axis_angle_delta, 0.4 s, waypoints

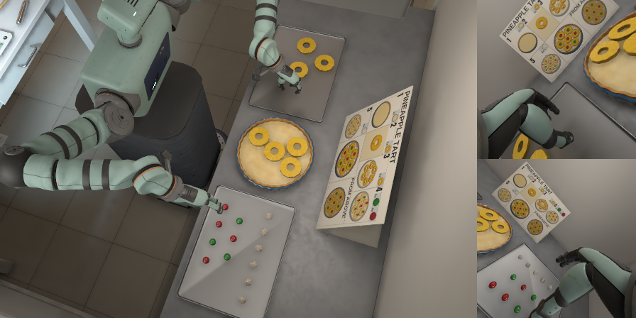R 414 -376 270, 0 0 -100, 100 0 0, 81, tips 13 -10 103, 20 89 104, 5 90 105. L 511 146 67, 0 0 -100, -100 2 0, 23, tips 13 -14 104, 13 -64 105, 5 -36 62. Base. Camera 694 -605 1293, -20 34 -92, 94 32 -9

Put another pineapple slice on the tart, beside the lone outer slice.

right position: 0.0 0.1 0.0; rotation: -0.75 0.45 -0.49 0.1; thumb: 0.0 0.0 0.0; index: 0.0 0.0 0.0; middle: 0.0 0.0 0.0
left position: 2.0 10.8 -2.0; rotation: 0.07 -0.03 -1.00 5.0; gripper: 2.4; thumb: 0.0 0.0 0.0; index: 0.0 0.0 0.0; middle: 0.0 0.0 0.0
base: 0.0 0.0 0.0
